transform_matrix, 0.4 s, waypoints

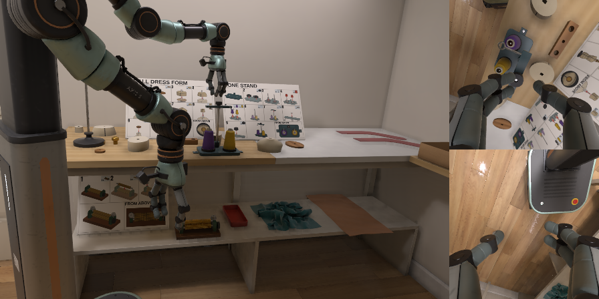R 114 -247 766, 0 0 -100, 0 100 0, 59, tips 0 -39 145, 12 38 146, -12 38 146. L 615 167 1006, 0 0 -100, 11 99 0, 26, tips 0 22 145, 12 -21 146, -12 -22 147. Base. Camera -308 -862 1151, 67 69 -27, 73 -68 6
right matrix: -1.000 0.000 -0.003 0.114 0.000 1.000 0.002 -0.247 0.003 0.002 -1.000 0.766; gripper: 0.059; thumb: 0.000 -0.039 0.145; index: 0.012 0.038 0.146; middle: -0.012 0.038 0.146
left matrix: -0.994 0.108 0.002 0.615 0.108 0.994 -0.001 0.167 -0.002 -0.001 -1.000 1.006; gripper: 0.026; thumb: 0.000 0.022 0.145; index: 0.012 -0.021 0.146; middle: -0.012 -0.022 0.147
base: 0.000 0.000 0.000

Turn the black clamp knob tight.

right matrix: -1.000 0.000 -0.001 0.113 0.000 1.000 0.000 -0.246 0.001 0.000 -1.000 0.766; gripper: 0.060
left matrix: -0.994 0.108 -0.002 0.588 0.108 0.994 -0.001 0.228 0.001 -0.001 -1.000 1.050; gripper: 0.029; thumb: 0.000 0.023 0.145; index: 0.012 -0.022 0.146; middle: -0.012 -0.023 0.147
